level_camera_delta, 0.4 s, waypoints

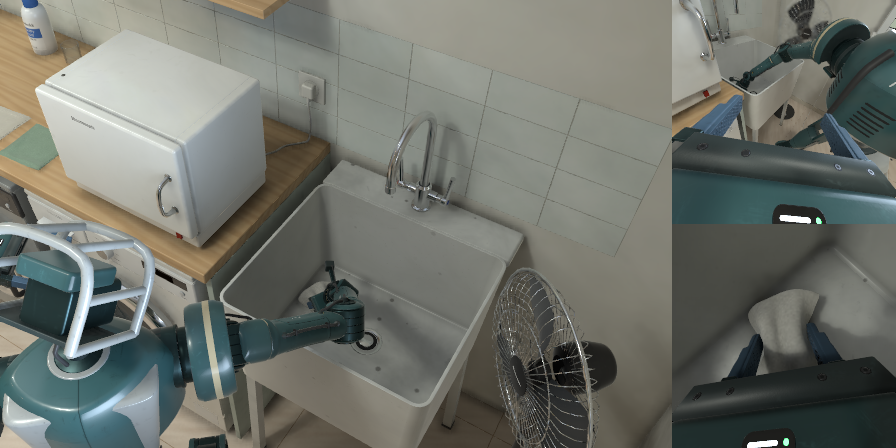R -15 1578 1177, -29 81 50, 87 0 49, 62. L -550 1067 882, 95 32 -5, -6 4 -100, 110. Camera 1613, 1 73 68, 100 -2 0

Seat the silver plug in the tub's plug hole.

R499425491499485499500 L500499500
